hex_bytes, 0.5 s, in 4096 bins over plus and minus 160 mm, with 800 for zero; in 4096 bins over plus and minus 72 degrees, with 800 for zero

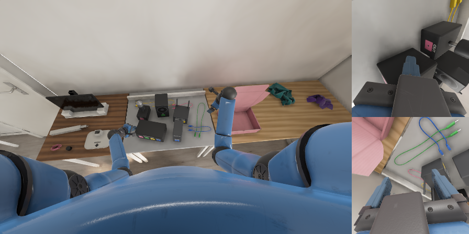R 266 685 476, -4 95 31, -62 22 -75, 94. L -340 893 401, 28 77 58, 33 -64 69, 0. Base. Camera 973, 0 87 49, 100 0 0

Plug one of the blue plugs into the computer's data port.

800800800800800800000762818832800800800FEE800802802
